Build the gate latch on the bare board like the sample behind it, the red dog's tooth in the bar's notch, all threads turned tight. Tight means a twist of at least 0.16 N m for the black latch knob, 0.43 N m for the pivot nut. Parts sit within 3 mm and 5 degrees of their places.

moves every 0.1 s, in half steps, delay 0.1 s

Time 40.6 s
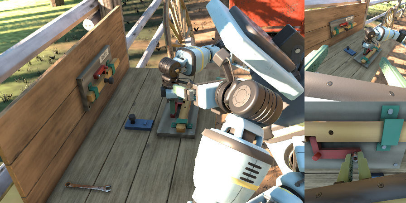C533 R503692525500600500499500400012e569644566 L518595415463528588593512535110e508640328

R500510500
R500506500
hold
R499502502500498500500
hold
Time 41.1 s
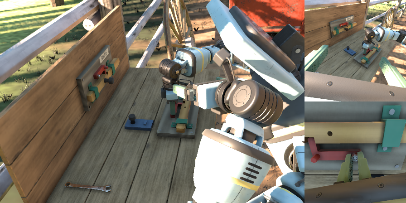C533 R504694525500600500500500400012e569644566 L518595415463528588593512535110e508640328

hold
R500502500500534500500
R499502502500568500500
R499502502500586500500
R499502502500596500500e500498500
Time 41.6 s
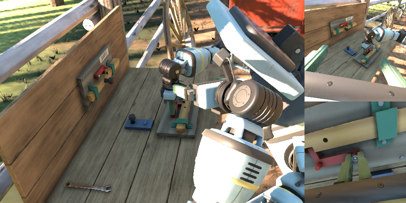C533 R504694525500600500468500405012e569645566 L518595415463528588593512535110e508640328

R499502502500602500500
R499502502500604500500
R499502502502604501500
R499500502502604501500
R499500502500604500500e500498500
